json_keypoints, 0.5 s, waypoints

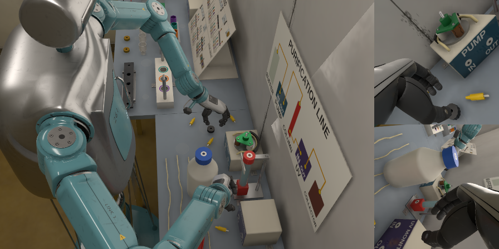R 427 -202 179, 47 -4 -88, 8 100 0, 35, tips 15 22 124, 21 72 125, 4 71 125. L 435 189 64, 0 0 -100, -100 8 0, 35, tips 15 -22 124, 21 -72 126, 4 -72 125. Base. Camera 252 -710 1146, 6 64 -77, 100 -8 1
{"right": {"points": [371.1, -196.5, 285.0, 425.0, -228.9, 179.3, 429.6, -174.1, 179.1], "thumb": [15.2, 21.7, 124.1], "index": [21.1, 72.0, 125.1], "middle": [4.2, 71.4, 125.3]}, "left": {"points": [435.7, 188.2, 183.6, 407.9, 190.9, 63.6, 463.0, 186.7, 63.5], "thumb": [14.8, -21.6, 124.1], "index": [21.1, -71.9, 125.8], "middle": [3.5, -71.8, 125.3]}, "base": [0.0, 0.0, 0.000]}

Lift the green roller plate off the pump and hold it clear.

{"right": {"points": [371.5, -196.7, 284.9, 425.4, -229.2, 179.0, 430.0, -174.4, 178.9], "thumb": [15.3, 21.0, 124.3], "index": [21.0, 71.1, 125.4], "middle": [4.2, 71.6, 125.4]}, "left": {"points": [485.4, 91.6, 290.2, 465.1, 109.4, 170.1, 509.1, 76.2, 170.4], "thumb": [14.8, -21.7, 124.2], "index": [21.2, -71.8, 125.7], "middle": [3.6, -71.9, 125.2]}}
